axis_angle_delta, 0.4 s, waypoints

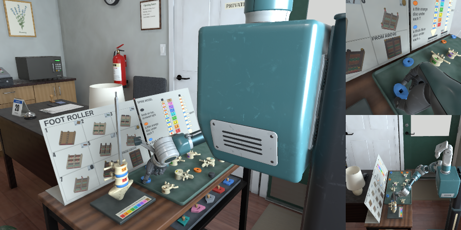R 536 -170 21, 37 23 -90, 53 -85 0, 17, tips 16 25 124, 15 70 125, 7 44 72, -10 40 64, -21 40 57. Base. Camera -109 437 522, 62 -74 -27, -77 -64 -1

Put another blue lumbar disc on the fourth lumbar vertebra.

position: 0.0 0.1 3.1; rotation: 0.04 0.23 0.97 0.5; gripper: 0.1; thumb: -0.1 0.5 -0.1; index: 0.0 -0.5 -0.1; middle: 0.0 0.0 -0.5; ring: 0.0 0.1 -0.5; little: 0.0 0.0 -0.2
